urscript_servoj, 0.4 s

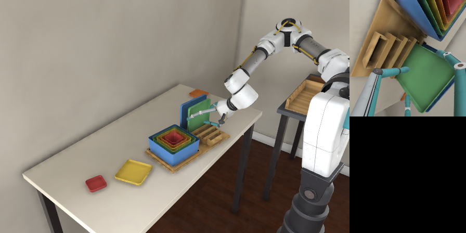R joints 107 29 -119 122 -135 74 -72, 563 -71 91, 69 -3 -73, 73 -1 69, 107, tips 0 -2 198, 79 45 199, -76 44 199. Torso joints 351. Base. Camera -164 867 844, 60 -60 -53, -71 -71 1
servoj([1.8755, 0.5040, -2.0719, 2.1340, -2.3642, 1.2870, -1.2570])
rq_move(99)
set_thumb([0.000, -0.002, 0.198])
set_index([0.079, 0.045, 0.199])
set_middle([-0.076, 0.044, 0.199])
set_torso([0.351])
set_base([0.000, 0.000, 0.0000])

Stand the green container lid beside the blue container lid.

servoj([1.8314, 0.4897, -2.0877, 2.1471, -2.4198, 1.3084, -1.2130])
rq_move(120)
set_thumb([0.000, -0.001, 0.197])
set_index([0.064, 0.042, 0.202])
set_middle([-0.062, 0.042, 0.202])
set_base([0.000, 0.000, -0.0001])
